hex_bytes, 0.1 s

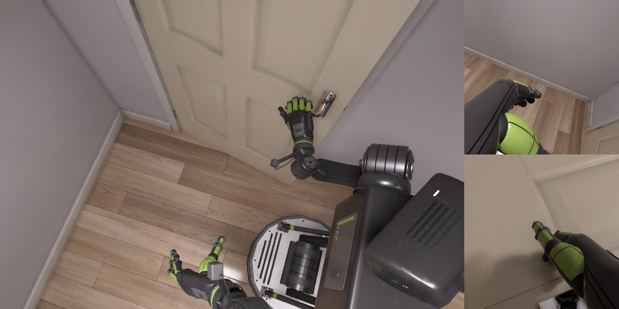R 235 994 500, 39 59 71, -41 -58 71, 0, tips 65 96 80, 23 78 105, 5 84 111, -13 78 106, -31 68 91. L -83 765 42, -2 69 73, 93 -25 27, 96, tips 15 12 123, 21 -106 124, 4 -106 125, -13 -107 122, -28 -104 102. Camera 1940, 0 94 33, 100 0 0

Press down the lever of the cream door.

85581D769791854889FFF8008008008008008008008008008008008008008008007FE8047FC800800800000800800800800800800800800800800800800800800800
